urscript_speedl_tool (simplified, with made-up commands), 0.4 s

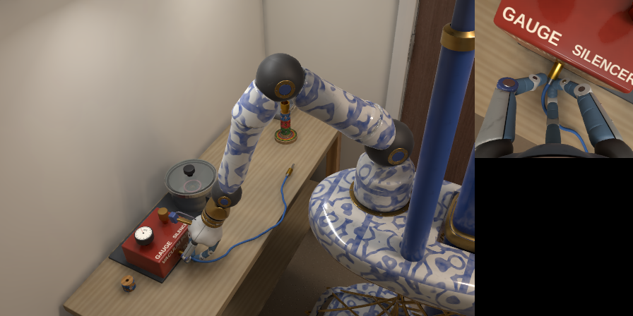R -211 1035 832, -46 89 -1, 48 26 84, 9, tips 0 -21 145, 2 4 145, -12 3 149. Base. Camera 1066, -6 64 76, 100 9 0

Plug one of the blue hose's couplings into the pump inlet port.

speedl(in_tool([0.000, 0.000, 0.000, 0.00, 0.00, 0.00]), a=5)
rq_move(215)
set_thumb([0.000, -0.034, 0.004])
set_index([0.026, 0.000, 0.007])
set_middle([0.010, -0.005, -0.006])
set_base([0.000, 0.000, 0.000])
